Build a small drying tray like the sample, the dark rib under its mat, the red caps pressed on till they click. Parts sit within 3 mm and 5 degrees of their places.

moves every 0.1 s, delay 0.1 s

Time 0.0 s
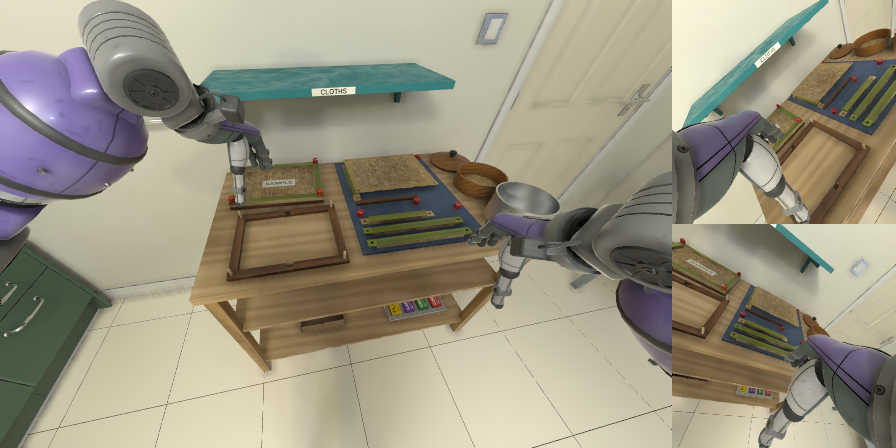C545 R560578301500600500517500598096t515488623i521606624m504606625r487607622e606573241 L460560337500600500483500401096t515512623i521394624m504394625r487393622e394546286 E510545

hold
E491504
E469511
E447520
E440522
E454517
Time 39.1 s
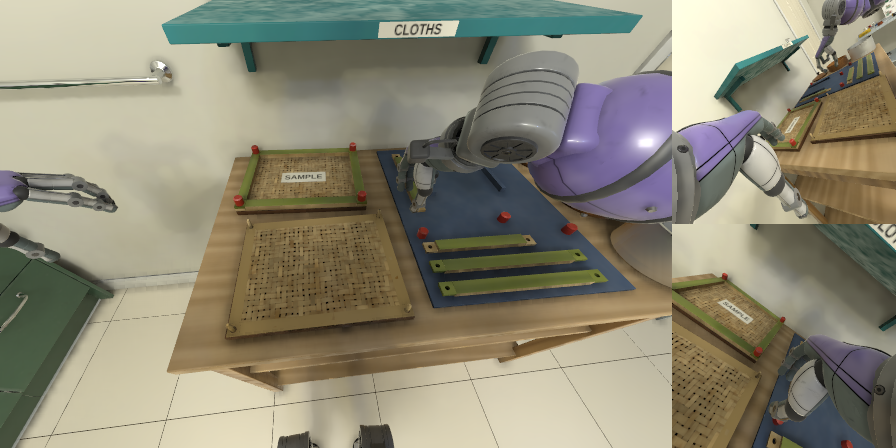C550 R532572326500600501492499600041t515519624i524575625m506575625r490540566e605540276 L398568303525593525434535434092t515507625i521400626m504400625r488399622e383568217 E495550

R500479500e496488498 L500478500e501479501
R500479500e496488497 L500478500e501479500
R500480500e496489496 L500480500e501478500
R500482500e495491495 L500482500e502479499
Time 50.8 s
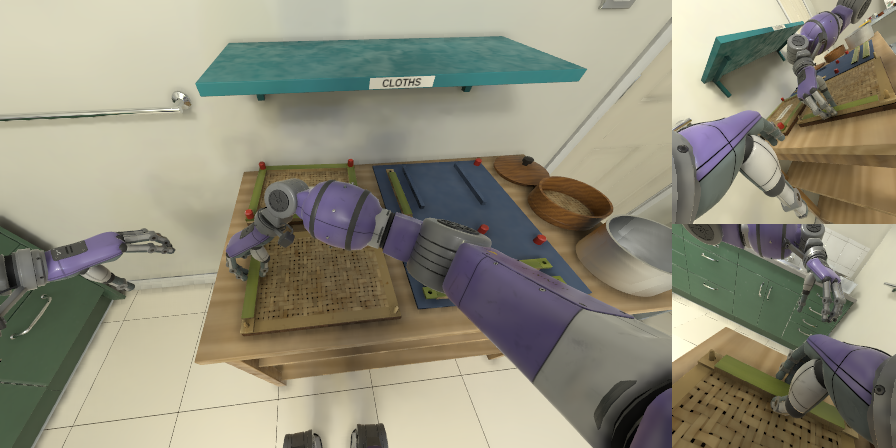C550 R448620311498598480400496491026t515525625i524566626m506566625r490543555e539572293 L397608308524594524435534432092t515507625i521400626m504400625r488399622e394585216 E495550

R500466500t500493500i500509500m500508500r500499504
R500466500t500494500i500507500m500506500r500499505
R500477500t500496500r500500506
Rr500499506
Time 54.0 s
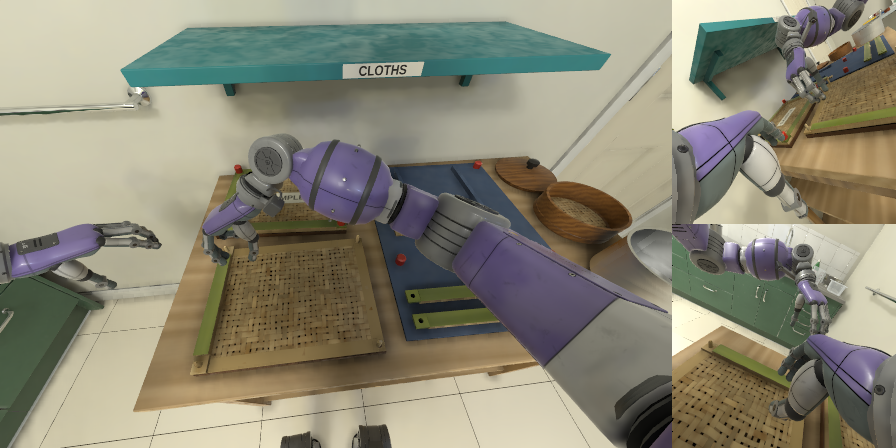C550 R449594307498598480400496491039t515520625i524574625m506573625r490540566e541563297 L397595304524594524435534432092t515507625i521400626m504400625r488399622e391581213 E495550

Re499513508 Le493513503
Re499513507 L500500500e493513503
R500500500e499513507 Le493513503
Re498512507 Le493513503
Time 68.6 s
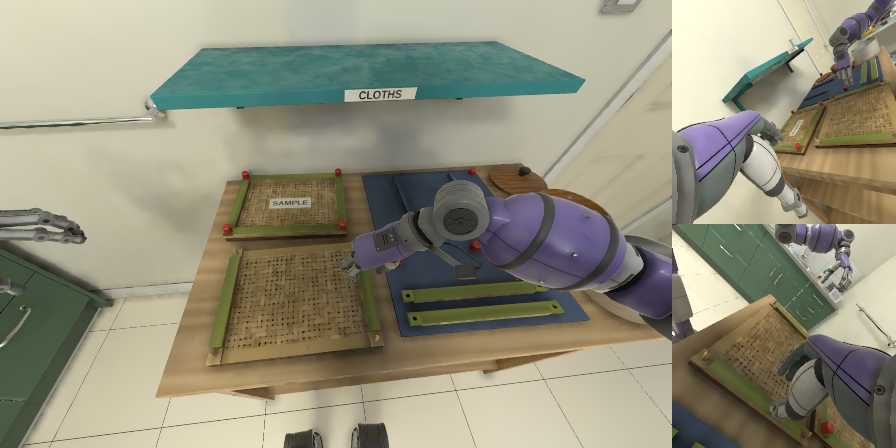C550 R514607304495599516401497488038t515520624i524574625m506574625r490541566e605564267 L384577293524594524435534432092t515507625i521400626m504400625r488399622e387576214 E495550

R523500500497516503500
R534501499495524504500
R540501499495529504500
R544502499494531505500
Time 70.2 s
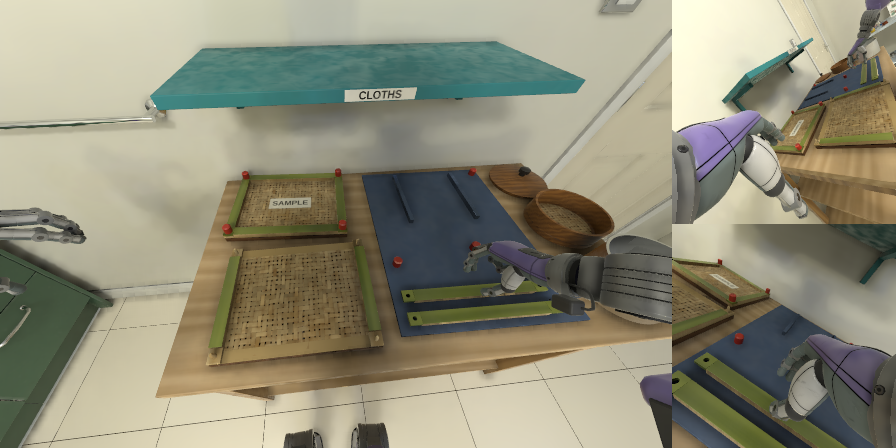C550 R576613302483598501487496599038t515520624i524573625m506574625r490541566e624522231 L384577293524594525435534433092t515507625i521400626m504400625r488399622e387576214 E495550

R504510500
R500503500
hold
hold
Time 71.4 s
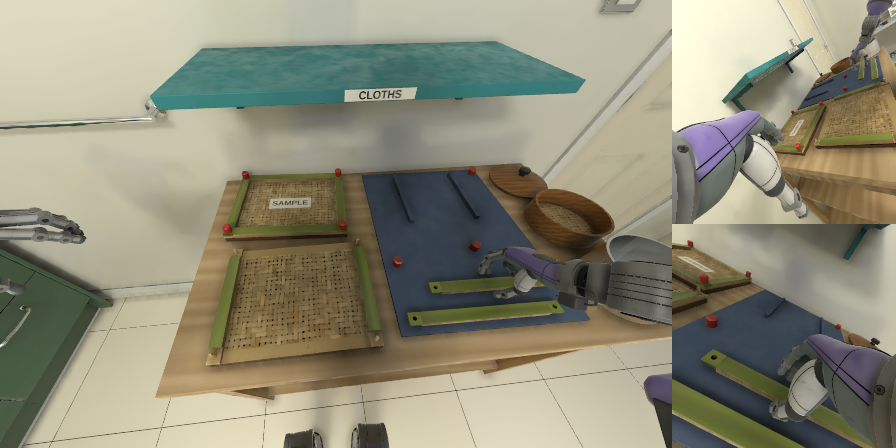C550 R586618304482598501492497600040t515519624i524575625m506575626r490541566e624521231 L384577293524594525435534433092t515507625i521400626m504400625r488399622e387576214 E495550

R516500505
R530500509
R526500508
R512500504
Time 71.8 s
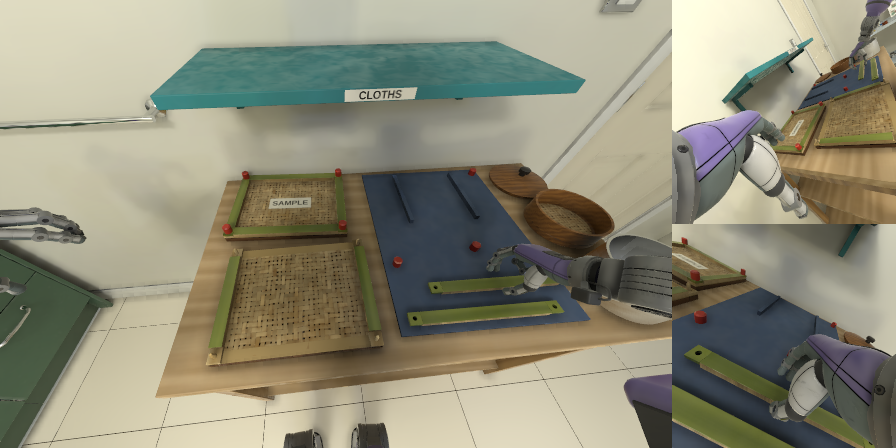C550 R594618307482598501492498600040t515519624i524575625m506575626r490541566e623519233 L384577293524594525435534433092t515507625i521400626m504400625r488399622e387576214 E495550

hold
hold
hold
hold
R500508500t500506500i500495500m500495500
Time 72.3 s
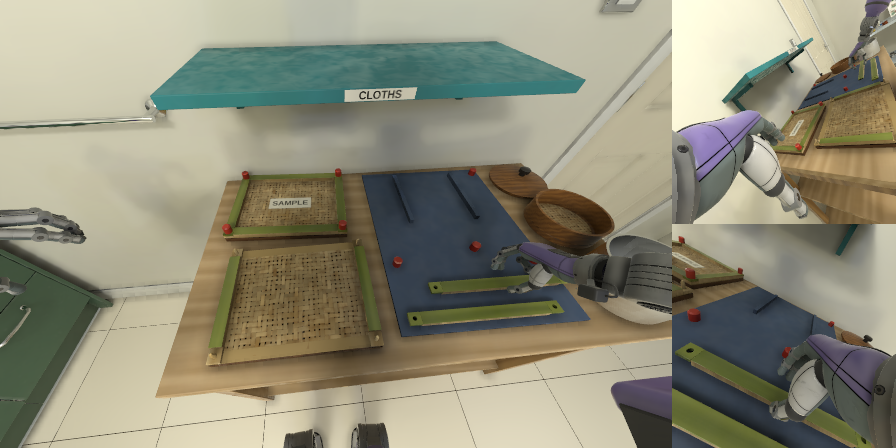C550 R595618307482598501492497600040t515519624i524575625m506575626r490541566e623518233 L384577293524594525435534433092t515507625i521400626m504400625r488399622e387576214 E495550

R500515500
R500515500i500495500m500495500
R501509500t500504500i500495500m500494500
Rt500504500i500495500m500494500
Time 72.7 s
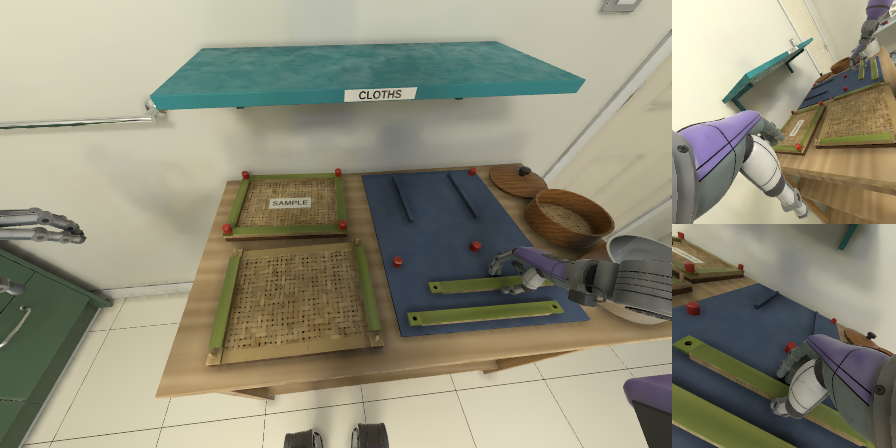C550 R595623307482598501492497600028t515525624i524568625m506568626r490541566e624523234 L384577293524594525435534433092t515507625i521400626m504400625r488399622e387576214 E495550

Rt500504500i500495500m500494500
Rt501500500i500495500m500499500
Rt500503499i500498500m500498499
Rt501511498i499497499m500495498r500500498
Rt501518495i499494498m499492497r500500497
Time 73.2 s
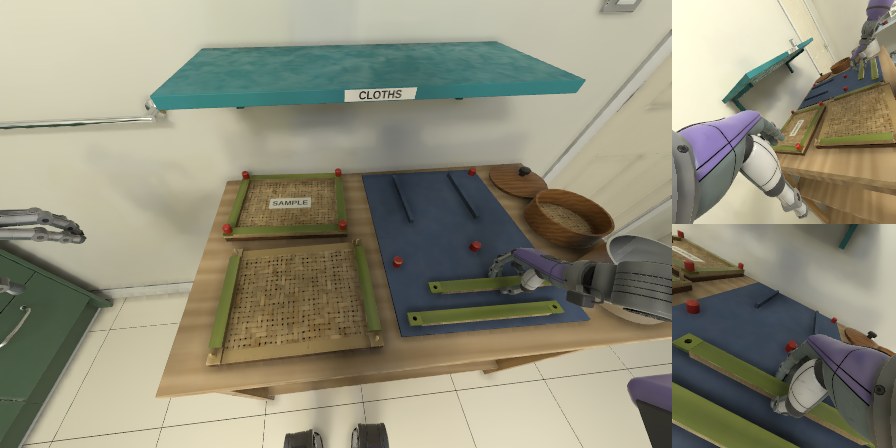C550 R595623307482598501492497600023t515526625i524564626m506564626r490541566e624523234 L384577293524594525435534433092t515507625i521400626m504400625r488399622e387576214 E495550

Rt502519494i499492497m499492496r500500497
R500498500i499491497m499490496r500500497
R500491500r500500497
R500482500t501518495
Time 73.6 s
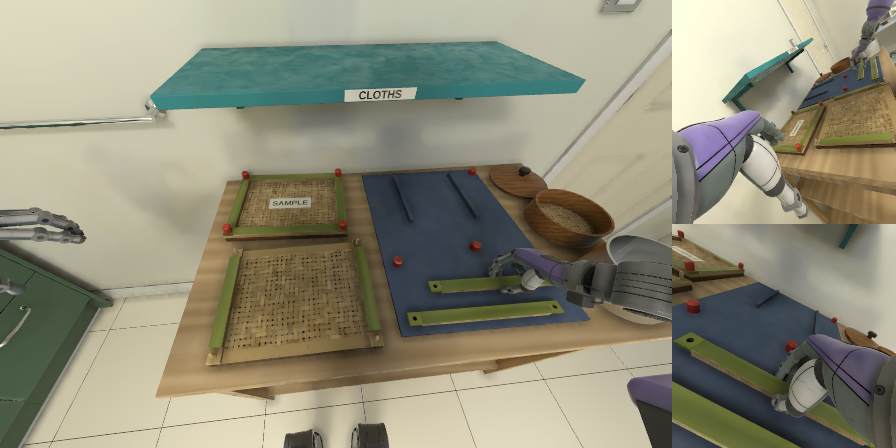C550 R595623307482598501492497600021t515528624i524564625m506564625r490541562e624522233 L384577293524594524435534433092t515507625i521400626m504400625r488399622e387576214 E495550

R500475500m500491497r500501497
R500473500
R500481500
R500490500r500501498
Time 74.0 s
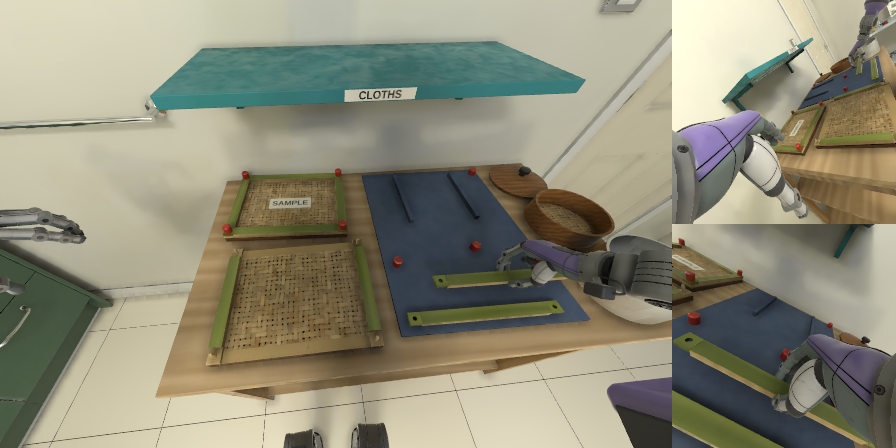C550 R595613307483598501492497600021t515528624i524564625m506564626r490542559e622513233 L384577293524594525435534433092t515507625i521400626m504400625r488399622e387576214 E495550

hold
R500499500
Rr500501499
hold
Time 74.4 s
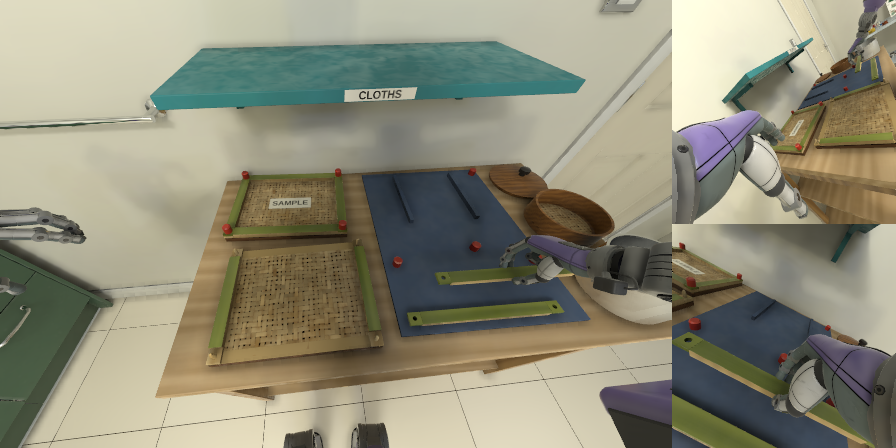C550 R595612307482598501492497600021t515528624i524564625m506564626r490543556e622512233 L384577293524594525435534433092t515507625i521400626m504400625r488399622e387576214 E495550

R497499500 L500502500
R485495498 L500512500
R469492495 L501524501
R453493493 L501533502
R442497494501500499500 L501538502
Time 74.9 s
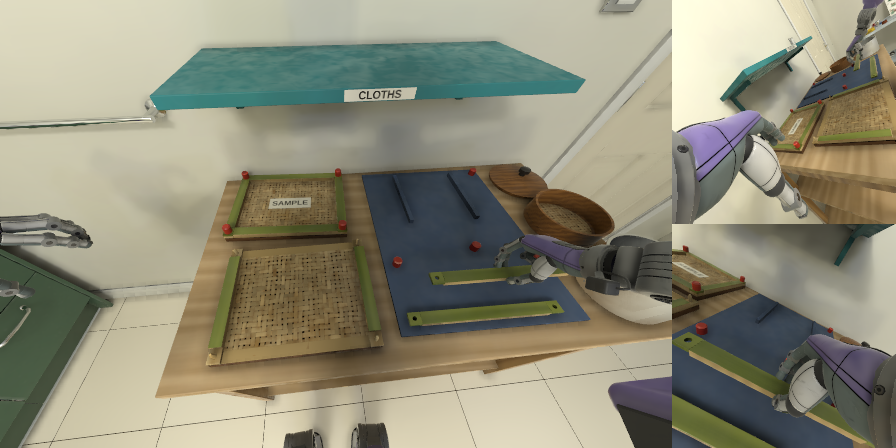C550 R586610305482598501492497600021t515528624i524564625m506564626r490543556e623515231 L384584294524594525435534433092t515507625i521400626m504400625r488399622e390580213 E495550

R437500498 L501540502
R437500502 L501540502
R437500507 L501538502
R436500511 L501533502
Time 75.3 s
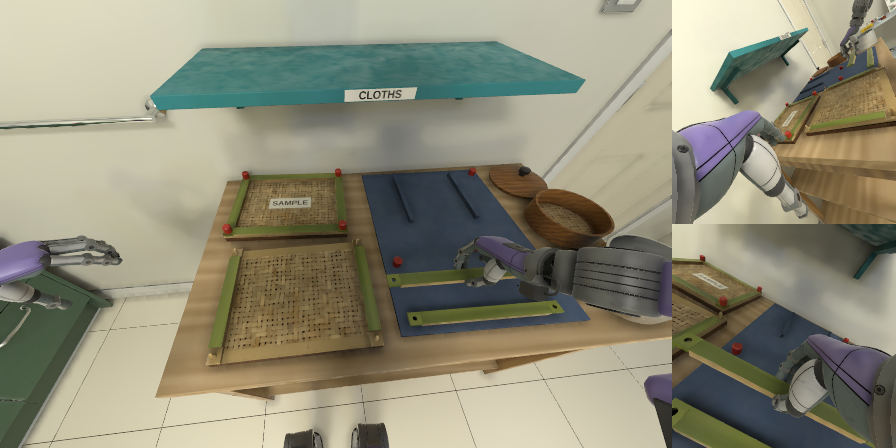C550 R561609305483599502492497600021t515528624i524564625m506564626r490543556e623532239 L384600295524594524435534433092t515507625i521400626m504400625r488399622e395585212 E495550

R437500512500499500500e481561544 L500520501
R436500510e472560548 L500510500
R436500505e464556547
R437501498e456553544 L500501500
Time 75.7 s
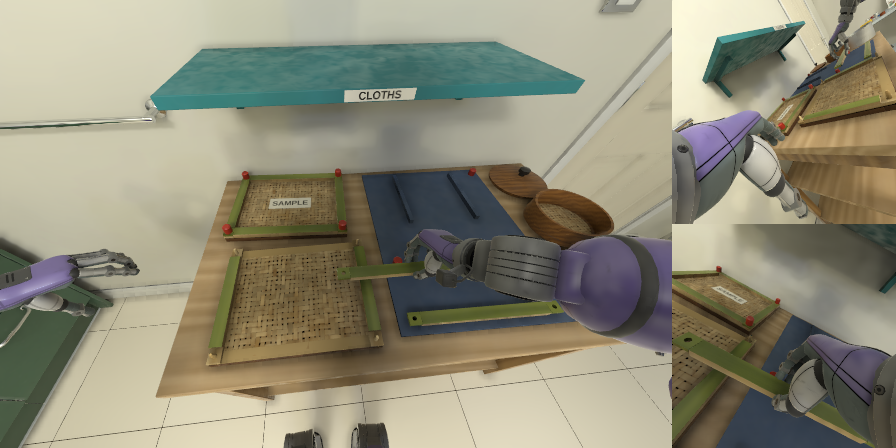C550 R534609310483599502491497600021t515528624i524564625m506564626r490543556e613557258 L384608295524594524435534432092t515507625i521400626m504400625r488399622e396586212 E495550

R437499490501500500500e450548539
R437501482e444546535
R438500473e439542528
R441501465e434540521
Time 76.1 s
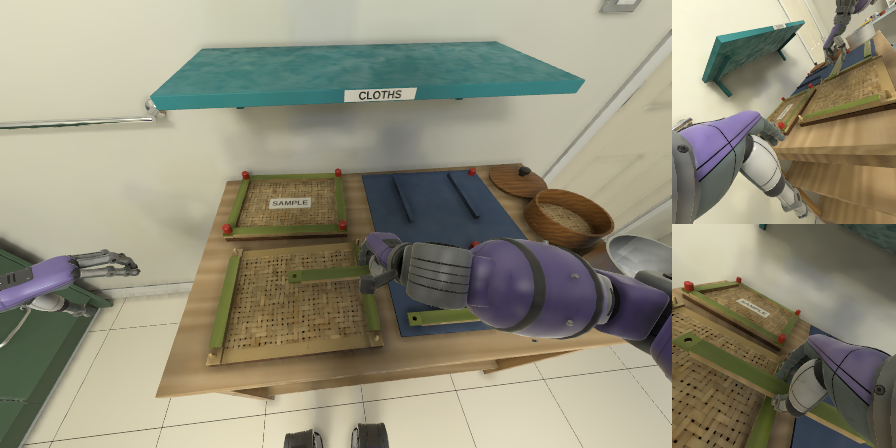C550 R508610305483599503492496600021t515528624i524564625m506564626r490543556e590576273 L385608295524594524435534432092t515507625i521400626m504400625r488399622e396586212 E495550

R442500455e429538512
R443502448500499500500e425536504
R454507452e438527495
R465515459e454521489
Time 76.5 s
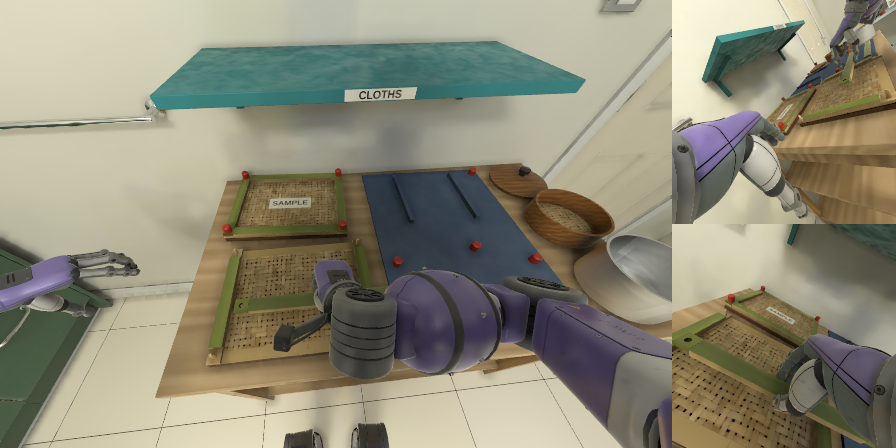C550 R485610286483599503491495599021t515528624i524564625m506564626r490543556e562590275 L385608295524594524435534432092t515507625i521400626m504400625r488399622e396586212 E495550

R482513473e476512489
R494508481
R501503487
R501501491
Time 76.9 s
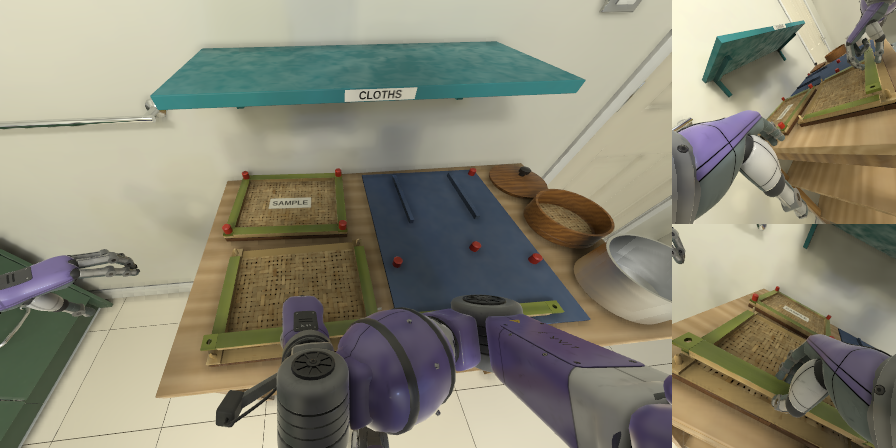C550 R478615276483599503491495599021t515528624i524564625m506564626r490543556e556594271 L385608295524594524435534433092t515507625i521400626m504400625r488399622e396586212 E495550

R500500495
hold
hold
hold
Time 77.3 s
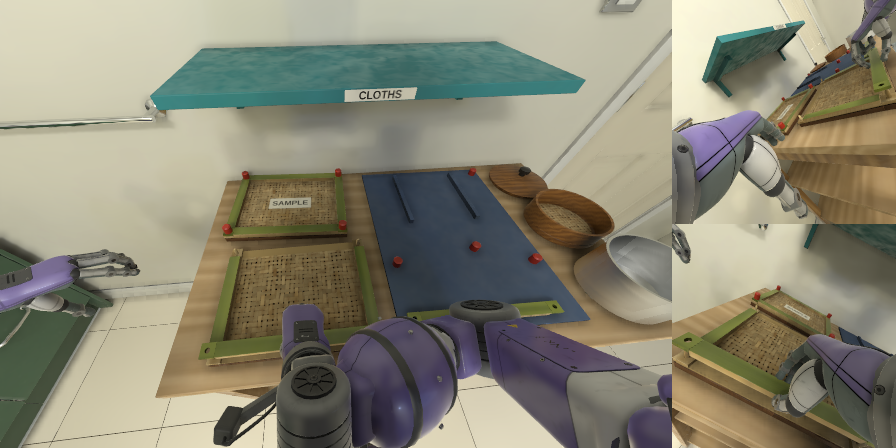C550 R478615274483599503491496599021t515528624i524564625m506564626r490543556e556595271 L385608295524594524435534433092t515507625i521400626m504400625r488399622e396586212 E495550

hold
R501502498
R501504497
R500504497499500500500
R500504498
R500505499
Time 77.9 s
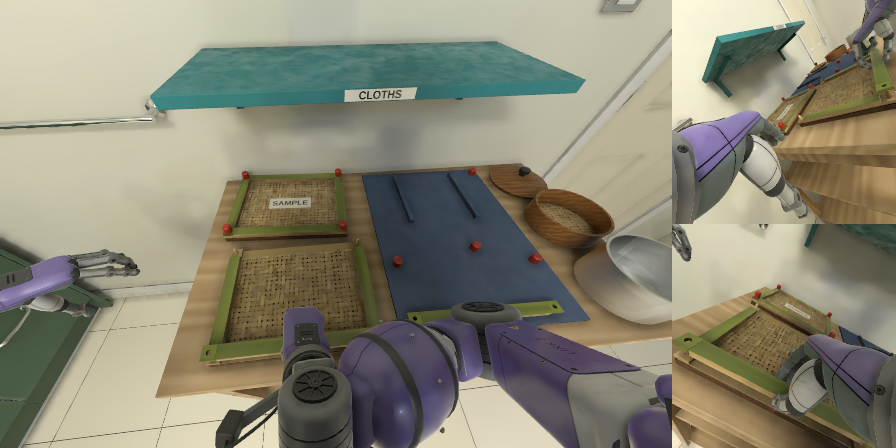C550 R479616273483599502491496600021t515528624i524564625m506564626r490543556e556595270 L385608295524594525435534433092t515507625i521400626m504400625r488399622e396586212 E495550

R500506499
R500505499
R500505499
R500505499
